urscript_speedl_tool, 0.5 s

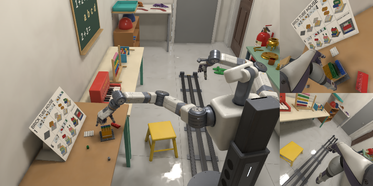R 458 842 1481, 0 100 0, -18 0 98, 96, tips 15 -12 123, 21 106 124, 4 106 125, -13 107 122, -28 104 102. L -249 970 1091, 0 100 1, 97 0 24, 69, tips 15 12 123, 15 -102 125, 7 -44 74, -10 -40 66, -22 -39 59. Base. Camera 1076, -1 56 83, 100 2 0

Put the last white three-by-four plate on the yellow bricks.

speedl(in_tool([0.000, 0.000, 0.000, 0.00, 0.00, 0.00]), a=5) # right
rq_move(0) # right
set_thumb([0.000, 0.000, 0.000]) # right
set_index([0.000, 0.000, 0.000]) # right
set_middle([0.000, 0.000, 0.000]) # right
set_ring([0.000, 0.000, 0.000]) # right
set_little([0.000, 0.000, 0.000]) # right
speedl(in_tool([0.020, -0.057, 0.014, 0.06, -0.04, 0.79]), a=5) # left
rq_move(140) # left
set_thumb([0.000, -0.041, -0.012]) # left
set_index([0.000, 0.036, -0.007]) # left
set_middle([0.000, 0.000, 0.000]) # left
set_ring([0.000, 0.000, 0.000]) # left
set_little([0.000, 0.000, 0.000]) # left
set_base([0.000, 0.000, 0.000])
